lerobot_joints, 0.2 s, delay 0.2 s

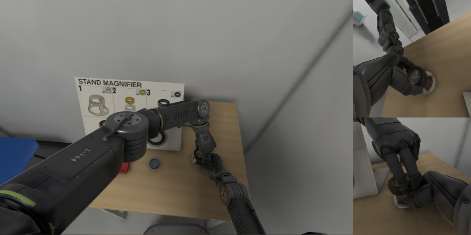R joints -23 5 -9 99 13 -17 49, 409 -110 12, 40 66 -64, 86 -52 1, 10, tips 13 23 104, 13 55 105, 5 36 63, -8 34 56, -17 33 51. L joints 61 -13 -99 33 112 -79 -117, 417 -99 57, 0 0 -100, 92 40 0, 50, tips 13 -7 105, 20 -70 105, 5 -70 105, -8 -35 48, -18 -34 43. Torso joints 848. Base. Head 0 54. Camera 126 -1 709, 59 0 -81, 0 -100 0
{"right_j1.pos": -22.6, "right_j2.pos": 4.6, "right_j3.pos": -9.3, "right_j4.pos": 99.0, "right_j5.pos": 13.2, "right_j6.pos": -16.8, "right_j7.pos": 48.9, "right_grip.pos": 12, "right_thumb_x.pos": 13.0, "right_thumb_y.pos": 23.4, "right_thumb_z.pos": 104.5, "right_index_x.pos": 12.8, "right_index_y.pos": 55.4, "right_index_z.pos": 105.2, "right_middle_x.pos": 4.9, "right_middle_y.pos": 36.5, "right_middle_z.pos": 62.6, "right_ring_x.pos": -8.4, "right_ring_y.pos": 33.6, "right_ring_z.pos": 55.8, "right_little_x.pos": -17.3, "right_little_y.pos": 32.7, "right_little_z.pos": 50.6, "left_j1.pos": 60.9, "left_j2.pos": -12.9, "left_j3.pos": -99.3, "left_j4.pos": 32.7, "left_j5.pos": 111.8, "left_j6.pos": -79.3, "left_j7.pos": -117.0, "left_grip.pos": 62, "left_thumb_x.pos": 12.6, "left_thumb_y.pos": -7.1, "left_thumb_z.pos": 104.6, "left_index_x.pos": 20.2, "left_index_y.pos": -69.8, "left_index_z.pos": 105.5, "left_middle_x.pos": 5.3, "left_middle_y.pos": -69.6, "left_middle_z.pos": 105.2, "left_ring_x.pos": -8.0, "left_ring_y.pos": -34.9, "left_ring_z.pos": 47.8, "left_little_x.pos": -18.1, "left_little_y.pos": -34.2, "left_little_z.pos": 43.1, "t1.pos": 848.1, "forward.pos": 0.0, "left.pos": 0.0, "turn_left.pos": 0.0, "pan.pos": 0.0, "tilt.pos": 54.0}

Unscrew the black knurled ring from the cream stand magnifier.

{"right_j1.pos": -22.4, "right_j2.pos": 4.7, "right_j3.pos": -9.3, "right_j4.pos": 98.8, "right_j5.pos": 13.4, "right_j6.pos": -16.7, "right_j7.pos": 49.0, "right_grip.pos": 13, "right_thumb_x.pos": 12.9, "right_thumb_y.pos": 23.3, "right_thumb_z.pos": 104.5, "right_index_x.pos": 13.0, "right_index_y.pos": 55.9, "right_index_z.pos": 105.5, "right_middle_x.pos": 4.8, "right_middle_y.pos": 37.1, "right_middle_z.pos": 62.6, "right_ring_x.pos": -8.5, "right_ring_y.pos": 33.9, "right_ring_z.pos": 56.0, "right_little_x.pos": -17.1, "right_little_y.pos": 32.7, "right_little_z.pos": 51.0, "left_j1.pos": 60.2, "left_j2.pos": -2.3, "left_j3.pos": -97.5, "left_j4.pos": 50.4, "left_j5.pos": 110.2, "left_j6.pos": -64.4, "left_j7.pos": -94.3, "left_grip.pos": 44, "left_thumb_x.pos": 16.3, "left_thumb_y.pos": -47.1, "left_thumb_z.pos": 92.6, "left_index_x.pos": 18.2, "left_index_y.pos": -48.3, "left_index_z.pos": 101.7, "left_middle_x.pos": 4.5, "left_middle_y.pos": -48.6, "left_middle_z.pos": 99.2, "left_ring_x.pos": -8.5, "left_ring_y.pos": -35.7, "left_ring_z.pos": 47.1, "left_little_x.pos": -17.9, "left_little_y.pos": -34.8, "left_little_z.pos": 43.1, "t1.pos": 847.7, "forward.pos": 0.0, "left.pos": -0.1, "turn_left.pos": 0.0, "pan.pos": 0.0, "tilt.pos": 54.0}
